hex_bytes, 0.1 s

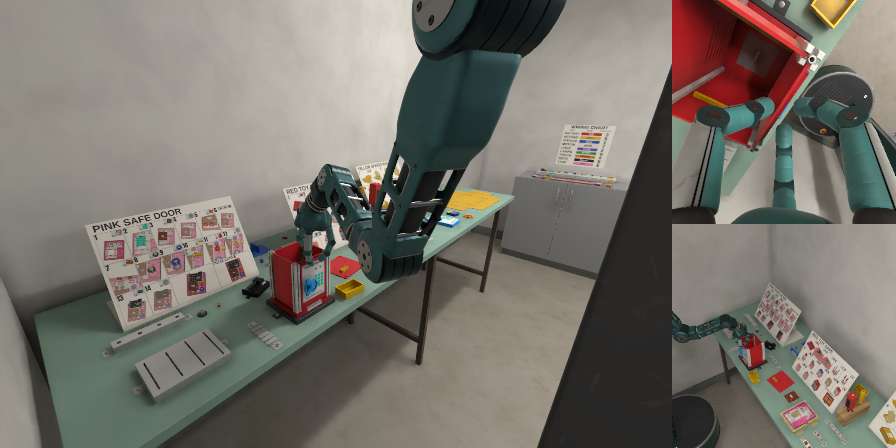R -58 380 753, -2 100 4, 73 4 -68, 24, tips 0 -20 153, 17 10 152, -17 10 153. Base. Camera 559, 0 35 94, 100 -1 0

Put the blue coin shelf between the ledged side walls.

7DD86274E7F47F17C7D72800800800800800800800800800800800800
